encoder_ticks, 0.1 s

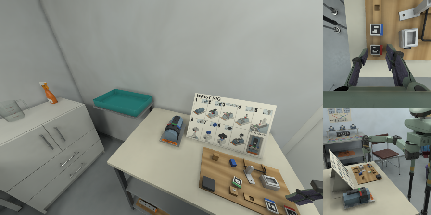R joints 102 93 -82 95 -70 99 -94, 533 -368 866, 0 27 -96, 100 -1 0, 48. Torso joints 608. Base. Camera 239 33 1359, 79 31 -53, 37 -93 0
3214,3111,1115,3135,1249,3174,983,48,608,0,0,2048

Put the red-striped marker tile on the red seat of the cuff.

3215,3107,1111,3138,1244,3170,983,47,608,0,0,2048
